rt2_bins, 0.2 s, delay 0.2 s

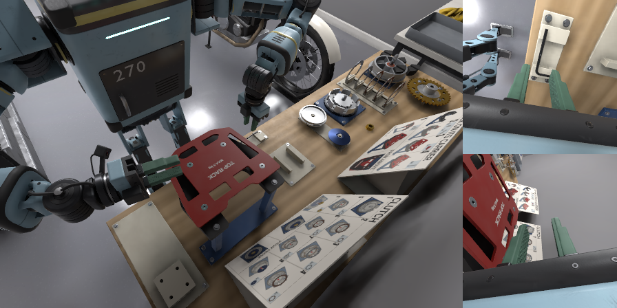R 438 -119 316, 26 96 0, 1 0 100, 35. L 313 246 91, 0 0 -100, 100 1 0, 30. Base. Camera 717 -216 771, -42 39 -82, 63 77 5

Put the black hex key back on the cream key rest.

0 128 128 128 128 128 128 174 128 128 130 128 128 128 186 128 128 128
